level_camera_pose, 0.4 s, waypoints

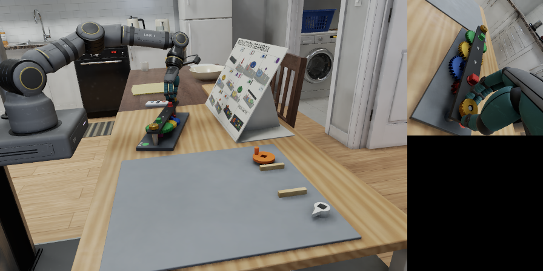R -126 287 1056, 0 100 0, -39 0 -92, 19, tips 9 24 104, 21 54 105, 7 56 105. Base. Camera 363, -2 39 92, 100 4 0
R469572514500600500461500408019t500500500i500500500m500500500 B500500500

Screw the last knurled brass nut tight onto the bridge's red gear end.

R468572514500600499461499408004t507517495i498492498m498491497
